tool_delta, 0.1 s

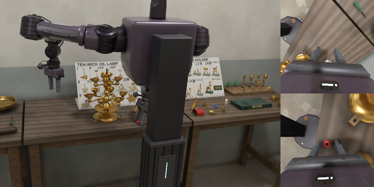R 39 738 1526, -28 94 -19, -57 0 82, 50. L -435 562 1503, 0 100 0, -81 0 59, 48. Base. Camera 1536, 2 35 94, 100 -6 0

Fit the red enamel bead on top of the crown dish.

R500499501499500500473 B500500500
